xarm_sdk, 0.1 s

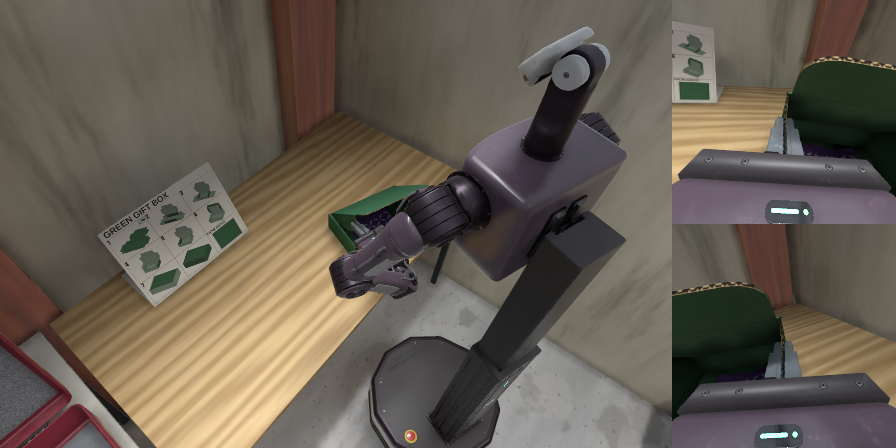R 457 -139 944, 98 -5 -17, -6 -100 -7, 2. L 458 129 944, 98 3 -17, 4 -100 6, 2. Base. Camera -292 684 2073, 54 -34 -77, -52 -85 1
right.set_servo_cartesian([457.2, -139.3, 943.8, -158.8, -79.6, -24.5])
right.set_gripper_position(18)
left.set_servo_cartesian([458.4, 129.3, 943.5, 161.7, -79.5, 20.6])
left.set_gripper_position(18)
base.move(0.0, 0.0, 0.0)

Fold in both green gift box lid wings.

right.set_servo_cartesian([451.7, -139.2, 933.9, -145.6, -82.6, -37.5])
right.set_gripper_position(28)
left.set_servo_cartesian([452.7, 129.7, 934.0, 149.6, -82.6, 32.8])
left.set_gripper_position(28)
